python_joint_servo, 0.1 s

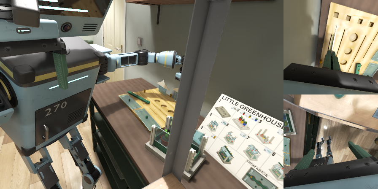R joints 153 46 -84 103 -51 115 -112, 367 -228 467, 0 0 -100, 0 -100 0, 110. L joints 105 82 -80 64 -92 92 -48, 413 700 158, 0 0 -100, -50 -86 0, 2. Torso joints 444. Base. Camera 657 -350 600, -43 79 -44, 86 50 7
right.servo_j([2.668, 0.798, -1.472, 1.798, -0.898, 2.007, -1.960])
right.gripper.move(0.110)
left.servo_j([1.836, 1.424, -1.400, 1.112, -1.606, 1.604, -0.842])
left.gripper.move(0.002)
torso.move(0.444)
base.move(0.000, 0.000, 0.000)

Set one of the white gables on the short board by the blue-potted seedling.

right.servo_j([2.667, 0.798, -1.472, 1.798, -0.899, 2.007, -1.962])
left.servo_j([1.876, 1.405, -1.364, 1.209, -1.625, 1.680, -0.792])
left.gripper.move(0.000)
